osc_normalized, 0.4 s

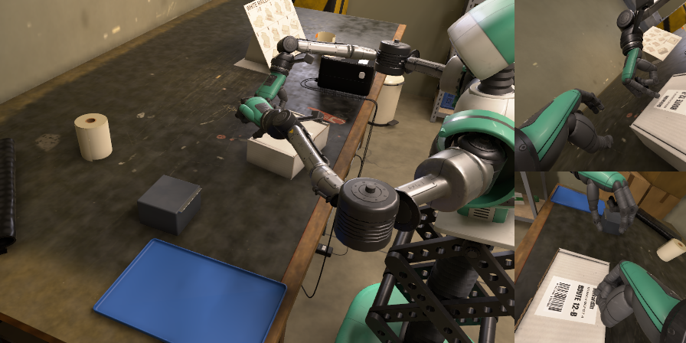R 586 -16 111, -26 -2 -97, 31 95 -10, 0, tips 21 44 80, 17 49 124, 6 44 74, -10 40 66, -22 38 60. L 591 138 169, 49 -31 -82, -69 43 -58, 52, tips 15 -13 125, 24 -80 125, 6 -81 125, -10 -40 66, -21 -39 60. Base. Camera 116 1040 748, 36 -73 -59, -88 -48 5

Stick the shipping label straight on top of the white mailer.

[-0.006, -0.015, 0.037, 0.000, 0.000, 0.000, 1.00, 0.000, 0.000, 0.000, 0.003, -0.009, 0.001, 0.000, 0.000, 0.000, 0.000, 0.000, 0.000, 0.000, 0.000, 0.000, 0.000, 0.000, 0.000, 0.000, 0.000, 0.000, -0.08, 0.000, 0.000, 0.000, 0.000, 0.000, 0.000, 0.000, 0.000, 0.000, 0.000, 0.000, 0.000, 0.000, 0.000, 0.000, 0.000, 0.000, 0.000]
